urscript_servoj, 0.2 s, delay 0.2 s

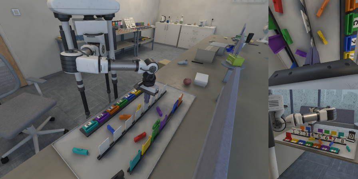R joints 34 98 -94 110 96 -84 -39, 680 168 96, 0 0 -100, -91 -41 0, 1. Torso joints 577. Base. Camera 1147 -172 567, -73 39 -56, 46 89 2
servoj([0.5915, 1.7023, -1.6325, 1.9183, 1.6747, -1.4721, -0.6801])
rq_move(254)
set_torso([0.577])
set_base([0.000, 0.000, 0.0000])

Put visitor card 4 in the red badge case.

servoj([0.5802, 1.7791, -1.5382, 1.9801, 1.7751, -1.5213, -0.5995])
rq_move(255)
